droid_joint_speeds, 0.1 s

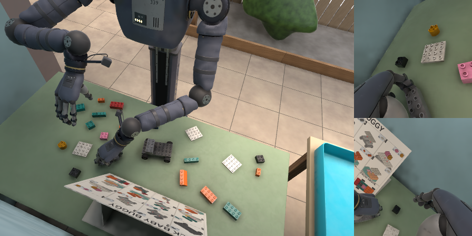R joints 59 40 -67 129 36 -97 73, 470 -117 270, 0 0 -100, 100 0 0, 96, tips 15 -12 123, 21 106 124, 4 106 125, -13 107 122, -28 104 102. L joints 24 8 -46 81 26 -55 -5, 509 -32 19, 0 0 -100, -68 73 0, 60, tips 15 -10 124, 24 -85 126, 6 -85 125, -10 -41 66, -21 -39 59. Torso joints 757. Base. Camera 831 290 883, -58 -11 -81, -29 96 8

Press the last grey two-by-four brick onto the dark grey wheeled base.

[0.00, 0.00, 0.00, 0.00, 0.00, 0.00, 0.00, 0.00, 0.000, 0.000, 0.000, 0.000, 0.000, 0.000, 0.000, 0.000, 0.000, 0.000, 0.000, 0.000, 0.000, 0.000, 0.000, 0.00, 0.00, 0.00, 0.00, 0.00, 0.00, 0.00, 0.54, 0.000, 0.000, 0.000, -0.009, 0.013, 0.000, 0.000, 0.000, 0.000, 0.000, 0.000, 0.000, 0.001, 0.000, -0.013, 0.000, 0.000, 0.000, 0.00]
